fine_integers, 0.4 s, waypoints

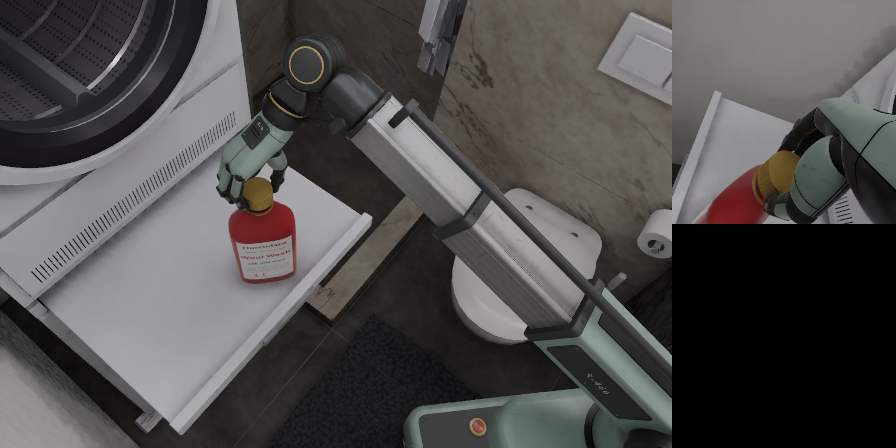R 445 586 263, 0 -1 -100, -44 90 0, 39, tips 15 21 124, 21 75 126, 3 75 125, -12 68 122. Camera -44 553 951, 52 -10 -85, -12 -99 4
44459,58602,26308,7010,-30568,80,3872,1453,2125,12412,2119,7470,12551,334,7525,12514,-1223,6773,12162

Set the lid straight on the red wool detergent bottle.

44424,58499,25144,7011,-30574,75,2400,1846,6324,10713,2006,4715,11671,451,5858,12014,-1225,6819,12165
